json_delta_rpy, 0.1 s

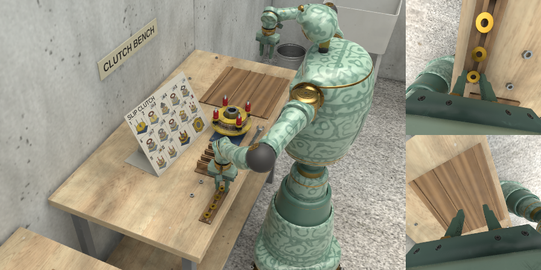R 369 -390 216, 0 0 -100, -98 20 0, 43. L 287 391 20, 0 0 -100, 100 0 0, 29. Base. Camera -143 1514 1273, 32 -70 -63, -91 -41 -1

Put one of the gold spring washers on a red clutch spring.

{"left": {"position": {"x": 0.8, "y": -1.3, "z": 11.1}, "grip": 0.00}}
